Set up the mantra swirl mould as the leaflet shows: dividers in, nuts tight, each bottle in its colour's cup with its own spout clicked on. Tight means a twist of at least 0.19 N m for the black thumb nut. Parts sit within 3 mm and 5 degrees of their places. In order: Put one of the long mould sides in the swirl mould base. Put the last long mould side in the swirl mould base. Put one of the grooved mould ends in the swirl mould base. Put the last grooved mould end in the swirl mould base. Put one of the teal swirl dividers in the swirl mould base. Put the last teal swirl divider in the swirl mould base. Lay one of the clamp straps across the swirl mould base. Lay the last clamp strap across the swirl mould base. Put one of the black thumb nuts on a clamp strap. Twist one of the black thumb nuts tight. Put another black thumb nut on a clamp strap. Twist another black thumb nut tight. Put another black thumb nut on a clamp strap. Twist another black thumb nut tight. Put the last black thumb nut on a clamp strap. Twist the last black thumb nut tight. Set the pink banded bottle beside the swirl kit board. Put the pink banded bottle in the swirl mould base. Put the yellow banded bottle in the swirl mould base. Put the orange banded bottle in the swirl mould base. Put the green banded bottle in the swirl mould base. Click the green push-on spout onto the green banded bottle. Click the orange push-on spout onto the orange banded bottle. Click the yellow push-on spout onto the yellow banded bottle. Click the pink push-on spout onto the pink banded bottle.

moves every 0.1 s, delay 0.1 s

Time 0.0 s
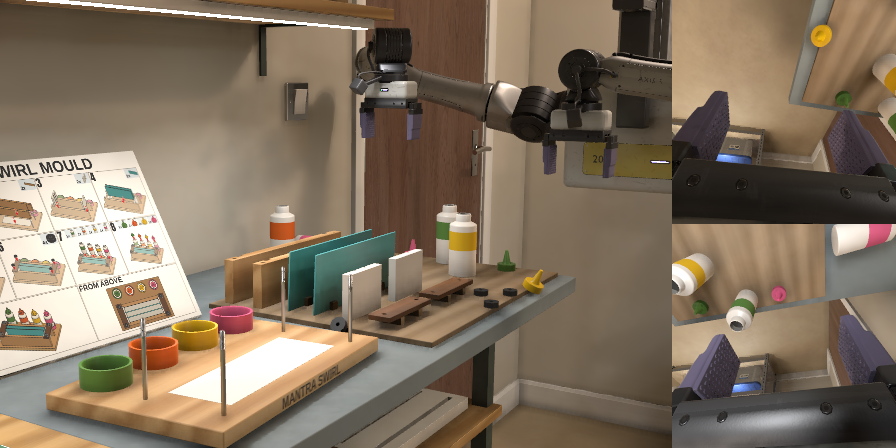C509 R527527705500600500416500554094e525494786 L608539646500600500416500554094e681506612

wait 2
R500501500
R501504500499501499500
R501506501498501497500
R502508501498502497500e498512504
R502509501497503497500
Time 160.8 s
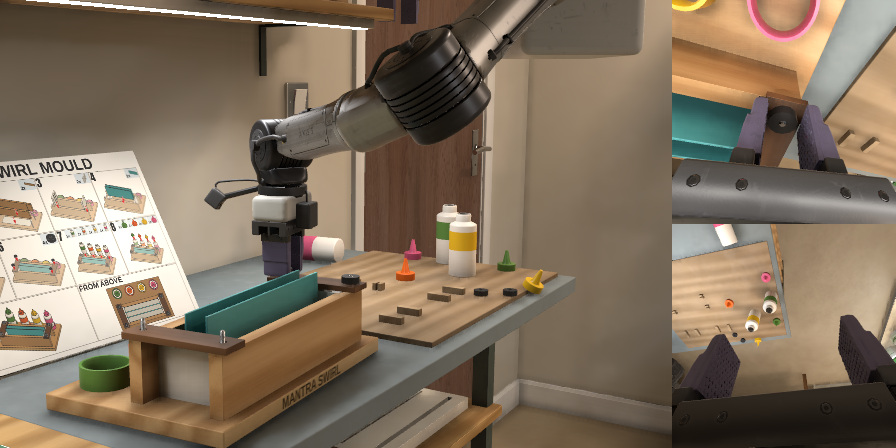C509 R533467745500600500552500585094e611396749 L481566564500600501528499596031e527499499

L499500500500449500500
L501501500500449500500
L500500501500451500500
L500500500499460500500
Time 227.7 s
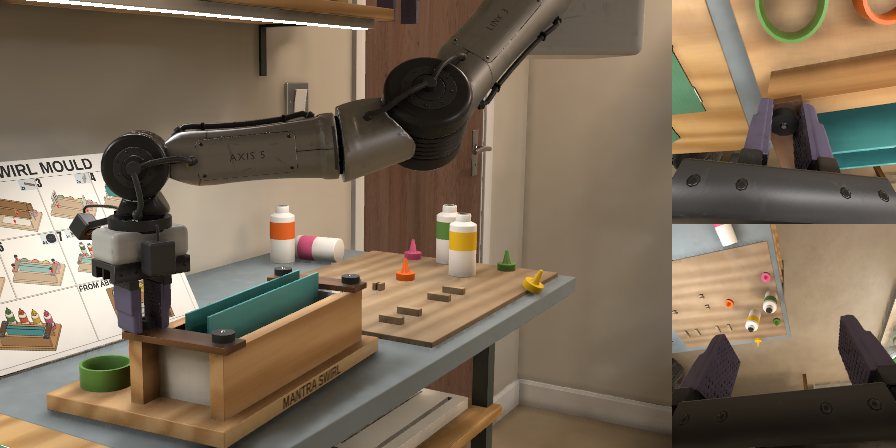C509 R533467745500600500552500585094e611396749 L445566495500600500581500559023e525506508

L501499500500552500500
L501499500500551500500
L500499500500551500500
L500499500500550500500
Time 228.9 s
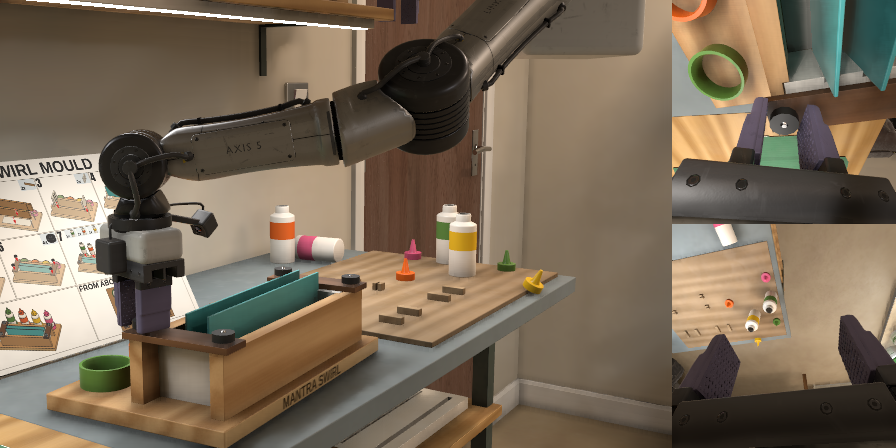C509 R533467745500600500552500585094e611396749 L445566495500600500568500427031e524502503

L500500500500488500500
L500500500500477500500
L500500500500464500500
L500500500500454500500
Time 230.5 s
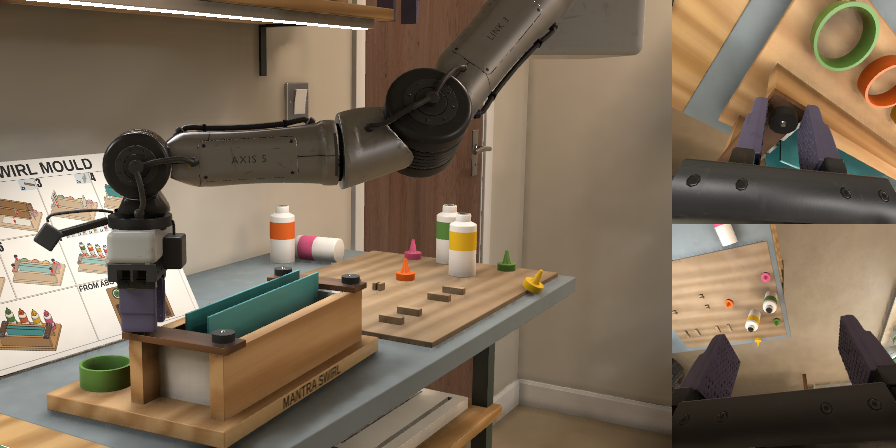C509 R533467745500600500552500585094e611396749 L445566495500600501501499600031e524510512

L500501500500449500500
L499500500500449500500
L500500500500449499500
L500500500500449499500
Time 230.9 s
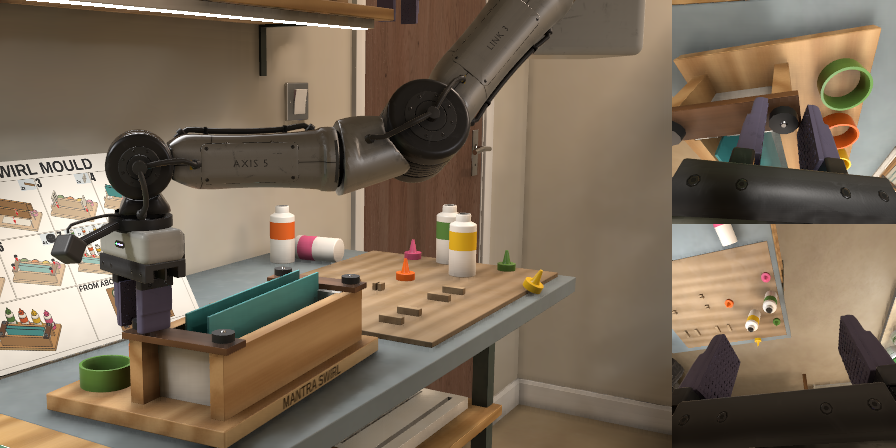C509 R533467745500600500552500585094e611396749 L445566495499600500424499565031e524512516

L500500500499449500500
L500500500499449500500e499503509
L500500500500449500500
L499500500500451500500
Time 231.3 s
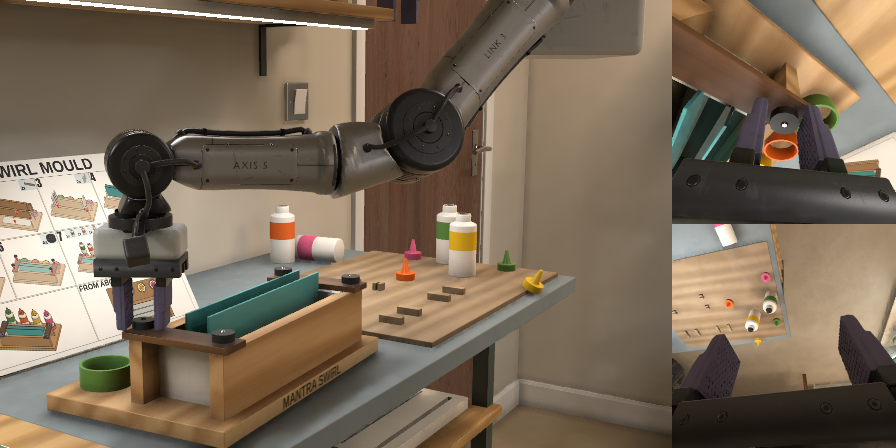C509 R533467745500600500552500585094e611396749 L445566495500600500400500492031e523514521

L500500500500460500500
L501500500500470500483
L500500500499483500500
L499500501499494500500
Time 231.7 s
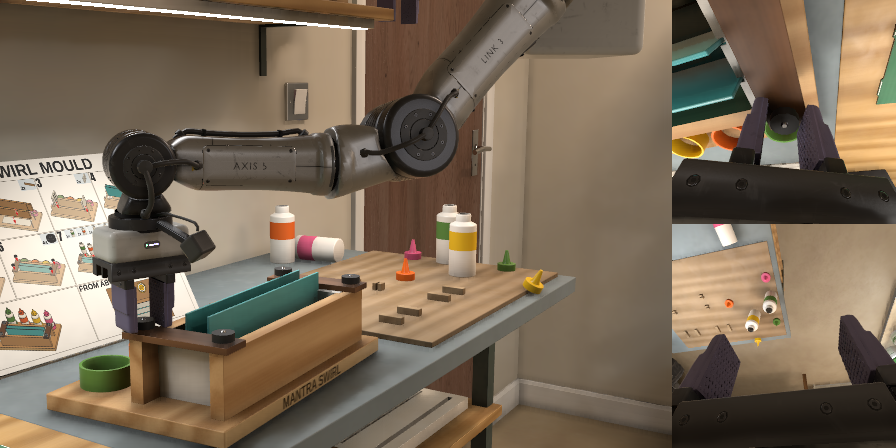C509 R533467745500600500552500585094e611396749 L445566495500600500423500436031e521515525

L500500500500498500500
hold
hold
hold
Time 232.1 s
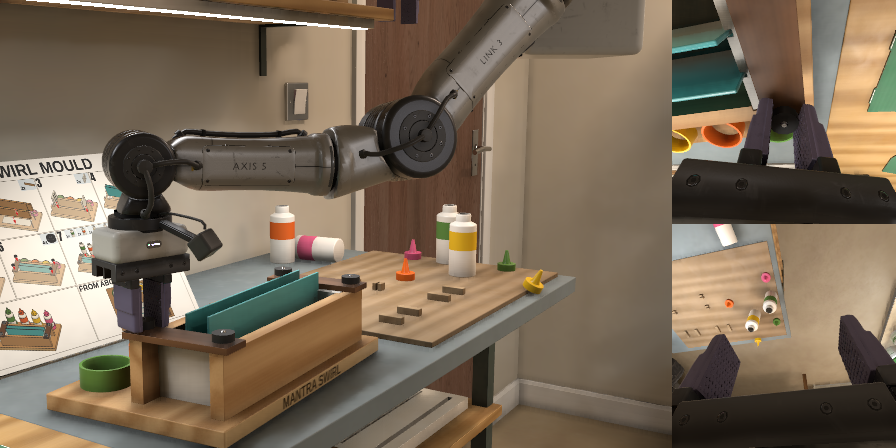C509 R533467745500600500552500585094e611396749 L445566495500600499428499431023e521515525

hold
L501500500500512500500
L501500500500524500500
L501500500500536500500
L501500500500545500500
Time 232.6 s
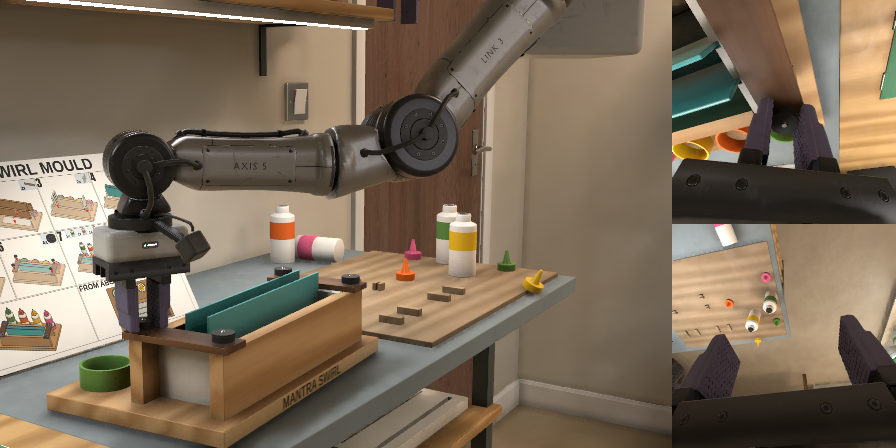C509 R533467745500600500552500585094e611396749 L445566495500600499413499450023e521515524

L500500500500549500500
L500500500500550500500
L500499500500550500500
L500499500500550500500
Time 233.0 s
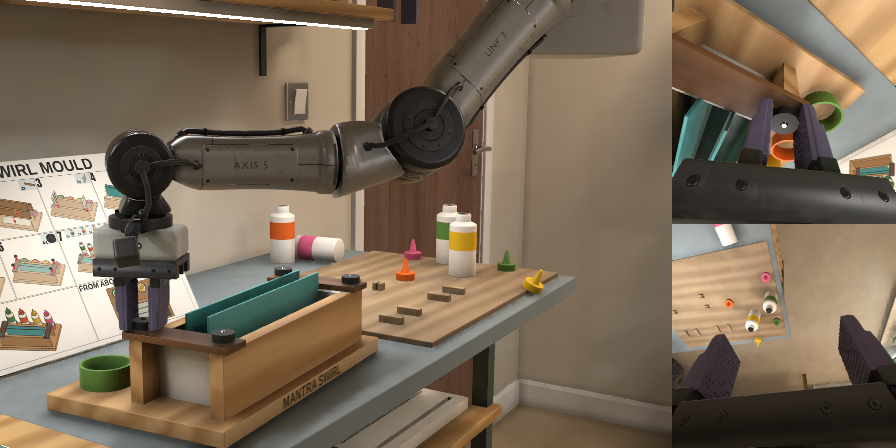C509 R533467745500600500552500585094e611396749 L445566495499600500402499521023e523514520

L500499500500549500500
L500499500500549500500
L500499500500549500500
L500499500500549500500
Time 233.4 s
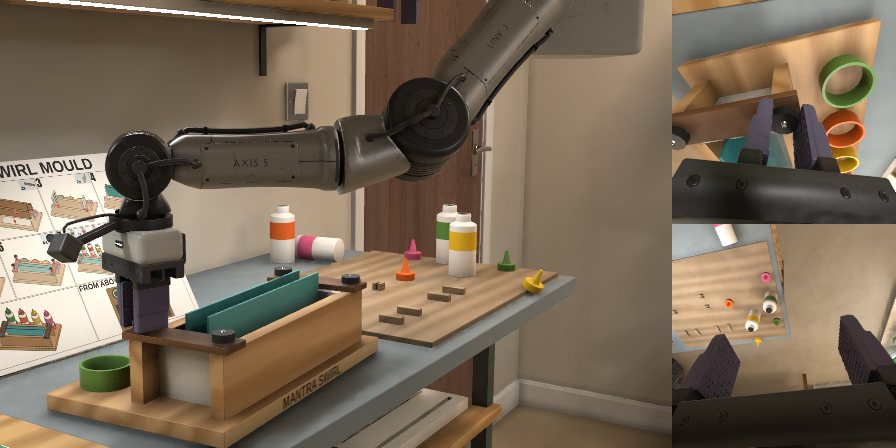C509 R533467745500600500552500585094e611396749 L445566495499600500435499576023e524512515

L500499500500549500500
L500499500500549500500
L500499500500549500500
L500499500500549500500
